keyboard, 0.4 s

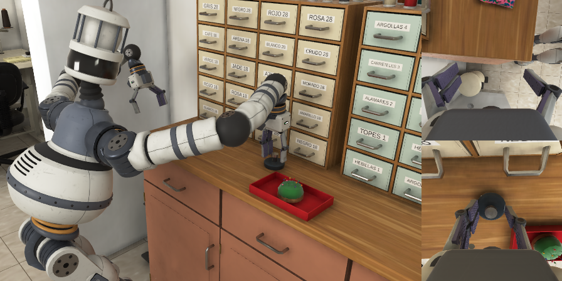R 208 557 1174, 7 100 5, 66 -1 -76, 55. L -235 531 1529, 31 91 -28, -67 0 -74, 120. Camera 1462, 0 40 92, 100 0 0

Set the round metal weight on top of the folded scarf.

R> x55
